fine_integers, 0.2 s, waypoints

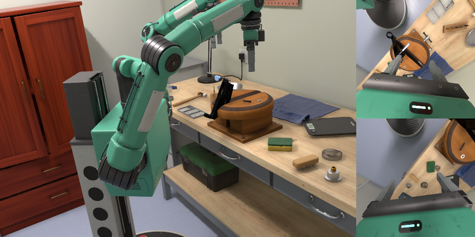R 499 48 1207, 0 0 -100, 0 100 0, 110. L 343 403 1216, 0 1 -100, 22 97 1, 75. Camera 521 -1220 1536, -22 90 -38, 98 19 -11
49893,4800,120729,-25,-31391,30,11000,34317,40331,121595,3530,31193,94,7500

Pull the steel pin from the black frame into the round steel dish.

49893,4794,120729,-23,-31402,11,11000,33962,38352,117847,8175,30313,79,5200
